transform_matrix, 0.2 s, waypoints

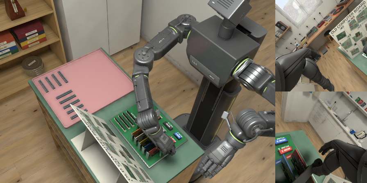R 495 160 110, -1 -2 -100, -35 94 -1, 47, tips 12 9 105, 20 68 106, 6 69 106, -8 34 55, -18 32 50. L 500 365 340, 0 0 -100, -100 0 0, 81, tips 13 10 103, 18 -89 104, 3 -90 105, -11 -90 102, -24 -88 86. Base. Camera 970 502 1202, -41 -48 -78, -79 61 4
right matrix: -0.937 -0.348 -0.008 0.495 -0.348 0.937 -0.017 0.160 0.014 -0.014 -1.000 0.110; gripper: 0.047; thumb: 0.012 0.009 0.105; index: 0.020 0.068 0.106; middle: 0.006 0.069 0.106; ring: -0.008 0.034 0.055; little: -0.018 0.032 0.050
left matrix: 0.000 -1.000 -0.003 0.500 -1.000 0.000 -0.001 0.365 0.001 0.003 -1.000 0.340; gripper: 0.081; thumb: 0.013 0.010 0.103; index: 0.018 -0.089 0.104; middle: 0.003 -0.090 0.105; ring: -0.011 -0.090 0.102; little: -0.024 -0.088 0.086
base: 0.000 0.000 0.000

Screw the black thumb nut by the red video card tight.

right matrix: -0.938 -0.347 0.002 0.480 -0.347 0.938 -0.007 0.168 0.001 -0.008 -1.000 0.109; gripper: 0.035; thumb: 0.013 0.010 0.105; index: 0.020 0.069 0.106; middle: 0.005 0.069 0.106; little: -0.018 0.033 0.050
left matrix: 0.000 -1.000 -0.002 0.500 -1.000 0.000 0.000 0.365 0.000 0.002 -1.000 0.340
